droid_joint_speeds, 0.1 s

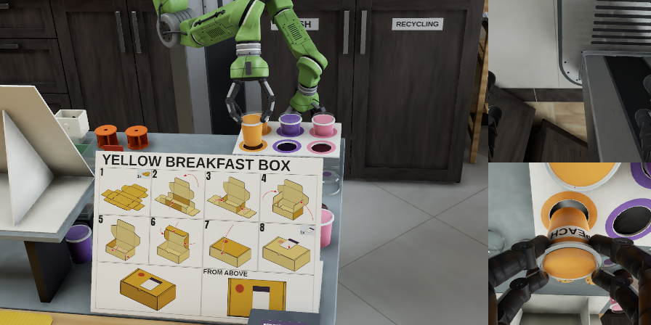R joints -7 -38 46 107 124 120 88, 407 -221 917, 32 -22 -92, 58 81 1, 33, tips 19 -24 146, 18 25 146, -18 29 146, -18 -29 146. L joints -8 -40 3 96 157 87 -108, 77 189 630, -25 0 -97, 0 -100 0, 126, tips 18 74 147, 18 -74 147, -18 -74 147, -18 74 147. Torso joints 761. Base. Camera 1596 -1004 1604, -73 47 -50, 56 83 -5

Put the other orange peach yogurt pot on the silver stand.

[0.00, 0.09, -0.33, -0.06, 0.24, -0.44, 0.31, 0.86, 0.000, 0.000, 0.000, 0.000, 0.000, 0.000, 0.000, 0.000, 0.000, 0.000, 0.000, 0.000, 0.00, 0.00, 0.00, 0.00, 0.00, 0.00, 0.00, 0.00, 0.000, 0.000, 0.000, 0.000, 0.000, 0.000, 0.000, 0.000, 0.000, 0.000, 0.000, 0.000, 0.000, 0.000, 0.000, 0.00]
